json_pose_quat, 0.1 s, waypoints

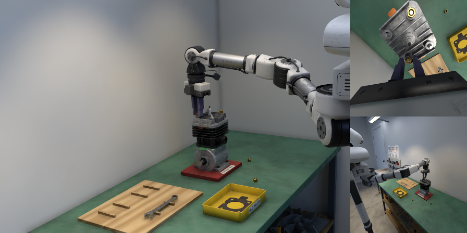R 838 -254 249, 0 0 -100, -91 40 0, 23. Base. Camera -61 1241 680, 54 -80 -25, -84 -55 -6
{"arm": {"position": [0.838, -0.254, 0.249], "rotation": [0.000, -0.546, 0.838, -0.002], "gripper": 0.023}, "base": [0.000, 0.000, 0.000]}

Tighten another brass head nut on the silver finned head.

{"arm": {"position": [0.839, -0.253, 0.249], "gripper": 0.020}}
